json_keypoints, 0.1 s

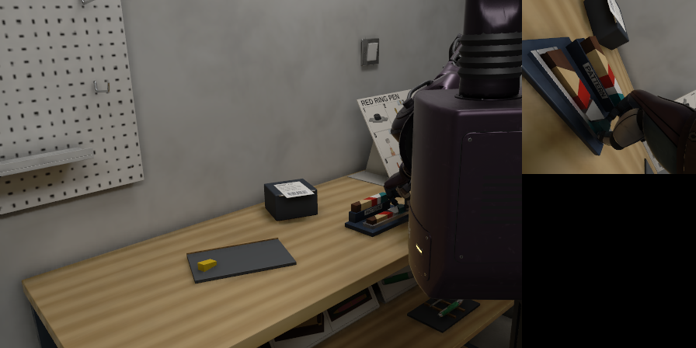R 26 -625 35, -27 -28 -92, 69 -72 1, 7, tips 13 26 104, 13 52 105, 5 38 53, -8 36 47, -18 35 43. Base. Camera 239 552 481, 12 -95 -28, -99 -11 -5
{"arm": {"points": [59.1, -591.7, 145.4, 17.1, -615.7, 34.8, 35.4, -634.9, 35.2], "thumb": [12.6, 25.9, 104.4], "index": [12.8, 52.4, 105.1], "middle": [5.3, 37.7, 53.0], "ring": [-8.4, 35.8, 47.1], "little": [-18.2, 34.7, 42.6]}, "base": [0.0, 0.0, 0.000]}

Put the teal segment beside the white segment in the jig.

{"arm": {"points": [59.3, -591.7, 144.5, 19.5, -617.8, 33.9, 33.3, -632.3, 34.1], "thumb": [13.6, 35.3, 101.4], "index": [14.4, 43.4, 102.2], "ring": [-8.5, 36.0, 47.1], "little": [-17.7, 34.2, 42.9]}}
